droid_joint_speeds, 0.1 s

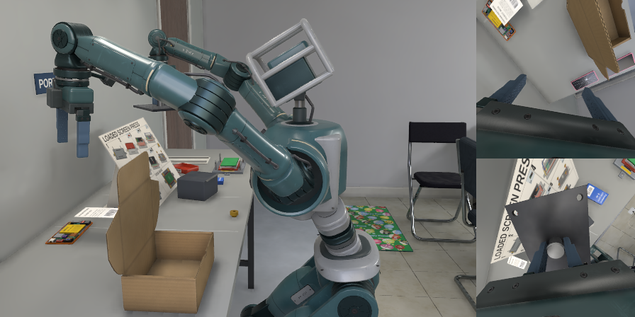R joints 139 25 -122 49 -52 113 66, 511 -275 353, 0 0 -100, -73 -68 -1, 31. L joints 145 42 -126 62 -59 105 -120, 494 374 331, 12 -2 -99, -72 69 -10, 110. Torso joints 268. Base. Camera 36 1191 504, 13 -96 -23, -99 -13 -1

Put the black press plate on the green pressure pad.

[0.00, -0.04, 0.00, -0.02, 0.01, 0.01, 0.02, 0.79, -0.01, 0.03, -0.01, -0.01, -0.01, 0.00, -0.03, 0.00, 0.000, -0.014, -0.056, -0.51]
